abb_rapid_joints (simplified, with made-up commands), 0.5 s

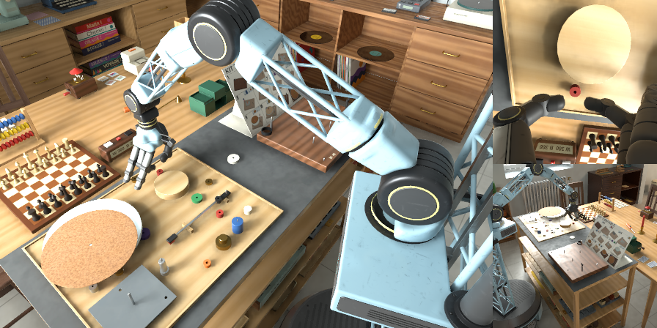R joints 6 56 -11 80 13 45 -96, 830 -175 876, 0 0 -100, 26 97 0, 31, tips 0 -29 158, 30 123 159, 0 26 160, -30 119 162. Torso joints 559. Base. Camera 223 590 1709, 25 -70 -67, -95 -32 -1
MoveAbsJ [6.1,55.5,-10.9,80.2,12.7,45.3,-96.3], v10, fine, tool0;
g_MoveTo 30.7;
Set_thumb [0.0,-28.5,157.5];
Set_index [30.3,123.0,158.5];
Set_middle [0.0,25.5,159.8];
Set_ring [-30.3,119.3,161.8];
Set_torso [558.8];
Set_base [0.0,0.0,0.0];

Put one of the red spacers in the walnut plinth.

MoveAbsJ [5.8,57.9,-11.4,79.7,14.1,43.6,-97.2], v60, fine, tool0;
Set_thumb [0.0,-28.7,157.6];
Set_index [30.3,125.5,156.8];
Set_middle [0.0,25.8,159.9];
Set_ring [-30.3,125.0,156.9];
Set_base [-0.1,0.0,0.0];
